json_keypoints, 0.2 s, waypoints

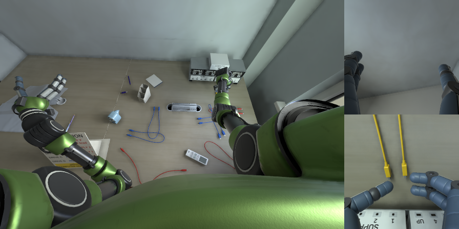R 643 -552 813, 14 -2 -99, 15 99 0, 25, tips 0 -22 129, 12 21 131, -12 21 131. L 541 432 1253, 99 -10 14, 9 99 11, 126, tips 0 75 146, 12 -74 147, -12 -74 147. Base. Head -12 62. Camera 97 -14 1596, 46 -10 -88, -21 -98 0
{"right": {"points": [626.5, -550.3, 932.3, 639.6, -574.7, 813.3, 646.3, -530.0, 813.5], "thumb": [0.0, -21.5, 129.3], "index": [11.5, 20.6, 130.7], "middle": [-11.5, 20.9, 130.8]}, "left": {"points": [422.3, 443.8, 1237.1, 546.9, 503.9, 1261.6, 534.3, 359.3, 1245.1], "thumb": [0.0, 74.9, 145.8], "index": [11.5, -74.1, 146.6], "middle": [-11.5, -74.1, 146.6]}, "base": [0.0, 0.0, 0.000], "head": [-0.211, 1.081]}

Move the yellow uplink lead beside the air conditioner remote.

{"right": {"points": [628.7, -550.0, 931.9, 641.8, -574.5, 813.0, 648.5, -529.7, 813.2], "thumb": [0.0, -21.7, 129.9], "index": [11.5, 21.2, 130.7], "middle": [-11.5, 21.5, 131.1]}, "left": {"points": [422.6, 443.6, 1236.5, 547.2, 503.8, 1260.9, 534.6, 359.2, 1244.3], "thumb": [0.0, 75.3, 145.0], "middle": [-11.5, -73.5, 146.5]}, "base": [-0.1, 0.1, 0.000], "head": [-0.214, 1.080]}
